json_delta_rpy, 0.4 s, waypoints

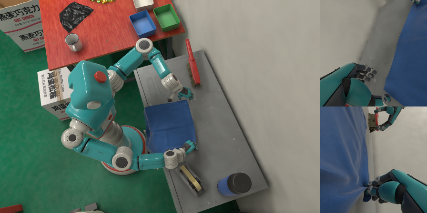R 509 86 824, 50 27 -82, 3 94 33, 0, tips 11 28 83, 15 34 83, 3 32 84, -8 29 81, -18 30 72. L 370 283 853, 0 0 -100, -96 -27 0, 40, tips 10 -6 82, 14 -56 83, 3 -56 82, -8 -56 81, -18 -58 72. Camera 523 -181 1908, -22 33 -92, 89 46 -5

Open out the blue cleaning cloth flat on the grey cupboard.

{"right": {"position": {"x": 0.3, "y": 0.0, "z": -0.1}, "thumb": {"thumb_x": 2.2, "thumb_y": 25.9, "thumb_z": -12.3}, "index": {"index_x": -3.7, "index_y": -15.7, "index_z": -7.6}, "middle": {"middle_x": 0.3, "middle_y": -8.2, "middle_z": -4.7}, "little": {"little_x": 0.2, "little_y": 0.6, "little_z": -0.1}}, "left": {"position": {"x": 2.5, "y": -3.7, "z": 0.2}, "rotation": {"roll": -0.1, "pitch": -0.4, "yaw": -2.1}, "grip": 0.82, "thumb": {"thumb_x": 0.0, "thumb_y": 9.5, "thumb_z": -0.5}, "index": {"index_x": 0.0, "index_y": -8.5, "index_z": -0.5}, "middle": {"middle_x": 0.0, "middle_y": -9.5, "middle_z": 0.0}, "ring": {"ring_x": 0.0, "ring_y": -9.5, "ring_z": 0.0}, "little": {"little_x": 0.0, "little_y": -7.5, "little_z": -2.5}}}
